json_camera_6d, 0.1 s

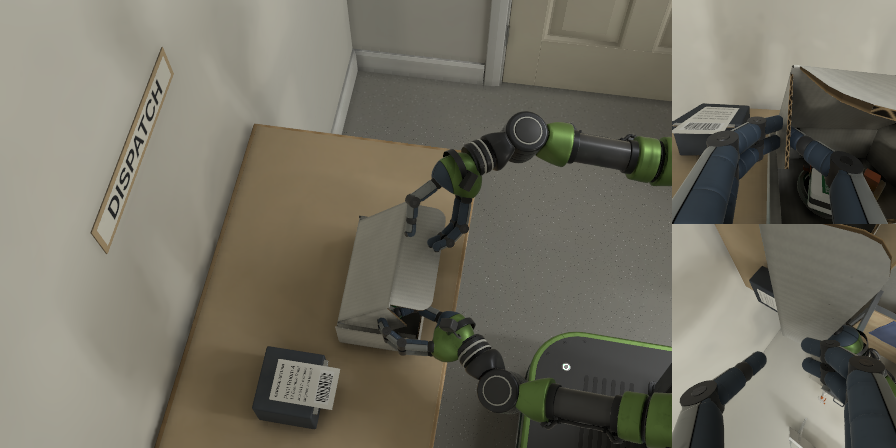R 152 18 1498, -48 87 14, 82 39 41, 36, tips 0 -27 145, 12 26 147, -12 26 147. L 92 172 1553, -94 -22 25, 31 -85 42, 0, tips 0 7 144, 12 -8 146, -12 -10 146. Base. Camera 2437, -9 -47 -88
{"right": {"position": [0.152, 0.018, 1.498], "rotation": [-0.303, -0.313, 0.900, 0.823, 0.390, 0.413], "gripper": 0.036, "thumb": [0.000, -0.027, 0.145], "index": [0.012, 0.026, 0.147], "middle": [-0.012, 0.026, 0.147]}, "left": {"position": [0.092, 0.172, 1.553], "rotation": [-0.126, -0.472, -0.873, 0.309, -0.855, 0.418], "gripper": 0.000, "thumb": [0.000, 0.007, 0.144], "index": [0.012, -0.008, 0.146], "middle": [-0.012, -0.010, 0.146]}, "base": [0.000, 0.000, 0.000]}

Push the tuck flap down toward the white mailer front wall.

{"right": {"position": [0.145, 0.028, 1.519], "rotation": [-0.277, -0.270, 0.922, 0.839, 0.400, 0.369], "gripper": 0.036, "thumb": [0.000, -0.027, 0.145], "index": [0.012, 0.026, 0.147], "middle": [-0.012, 0.027, 0.147]}, "left": {"position": [0.091, 0.172, 1.555], "rotation": [-0.126, -0.474, -0.871, 0.313, -0.853, 0.418], "gripper": 0.000, "thumb": [0.000, 0.009, 0.144], "index": [0.012, -0.009, 0.146], "middle": [-0.012, -0.012, 0.146]}, "base": [0.000, 0.000, 0.000]}
